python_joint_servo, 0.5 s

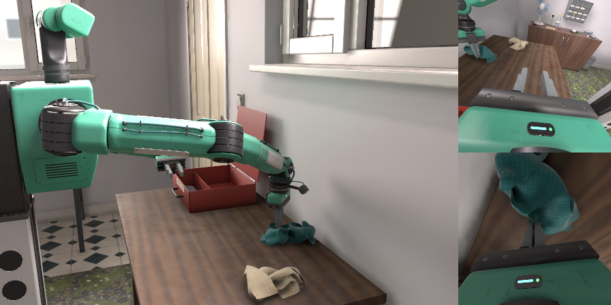R joints 84 15 -114 57 99 -66 86, 731 -123 40, 0 0 -100, -70 -72 0, 2. L joints 19 60 -41 120 130 -45 -79, 426 135 187, 1 -98 -21, -100 -1 0, 31. Torso joints 686. Base. Camera 130 -1332 618, 32 92 -23, 94 -33 -2
right.servo_j([1.470, 0.254, -1.985, 0.990, 1.736, -1.150, 1.495])
right.gripper.move(0.002)
left.servo_j([0.323, 1.052, -0.711, 2.098, 2.266, -0.781, -1.382])
left.gripper.move(0.031)
torso.move(0.686)
base.move(0.000, 0.000, 0.000)

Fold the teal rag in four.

right.servo_j([1.580, 0.313, -1.981, 1.140, 1.761, -1.201, 1.363])
right.gripper.move(0.000)
left.servo_j([0.325, 1.054, -0.710, 2.101, 2.267, -0.780, -1.378])
torso.move(0.684)
